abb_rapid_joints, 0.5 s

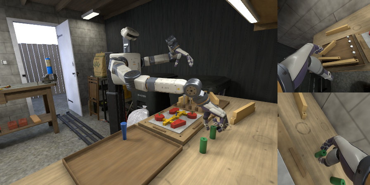R joints 71 40 -62 40 80 -54 -19, 747 -435 53, 0 0 -100, 98 20 0, 31, tips 15 23 125, 24 68 126, 6 70 125, -10 40 67, -22 39 59. L joints 97 25 -68 107 66 -105 73, 528 46 314, 0 0 -100, -100 0 0, 96, tips 15 12 123, 21 -106 124, 4 -106 125, -13 -107 122, -28 -104 102. Torso joints 688. Base. Camera 695 -1108 384, -43 87 -24, 90 44 -4
T_ROB_R: MoveAbsJ [71.5,40.2,-62.0,39.8,80.2,-53.6,-18.9], vmax, fine, tool0;
T_ROB_R: g_MoveTo 30.7;
T_ROB_R: Set_thumb [15.1,23.2,124.8];
T_ROB_R: Set_index [23.9,68.0,125.8];
T_ROB_R: Set_middle [6.0,69.8,125.5];
T_ROB_R: Set_ring [-10.0,40.2,66.5];
T_ROB_R: Set_little [-21.6,39.0,59.3];
T_ROB_L: MoveAbsJ [97.2,25.4,-67.8,107.0,66.2,-104.8,73.2], vmax, fine, tool0;
T_ROB_L: g_MoveTo 96.0;
T_ROB_L: Set_thumb [15.0,12.0,123.1];
T_ROB_L: Set_index [21.1,-105.6,124.2];
T_ROB_L: Set_middle [4.0,-106.2,125.3];
T_ROB_L: Set_ring [-12.6,-106.9,121.5];
T_ROB_L: Set_little [-28.1,-104.4,102.2];
Set_torso [687.8];
Set_base [0.0,0.0,0.0];

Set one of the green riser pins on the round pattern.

T_ROB_R: MoveAbsJ [70.8,39.9,-61.7,39.2,80.2,-52.9,-19.5], vmax, fine, tool0;
T_ROB_R: g_MoveTo 3.2;
T_ROB_R: Set_thumb [15.2,30.4,124.9];
T_ROB_R: Set_index [24.1,54.6,126.1];
T_ROB_R: Set_middle [6.0,60.0,125.5];
T_ROB_R: Set_ring [-10.7,40.3,66.0];
T_ROB_R: Set_little [-21.4,38.9,59.3];
